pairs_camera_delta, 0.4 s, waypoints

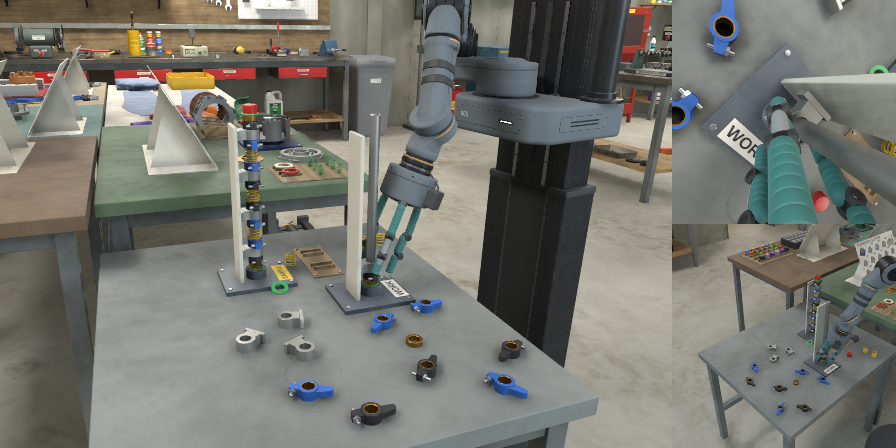R 84 79 1138, -34 92 19, -86 -23 -46, 50. Base. Camera 529, 1 -94 -34

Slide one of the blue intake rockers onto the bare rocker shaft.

position x=+22 y=-17 z=+7 rotation rx=+2.0 ry=+1.8 rz=-3.5 | base forward=+0 left=-1 turn_left=+0.0
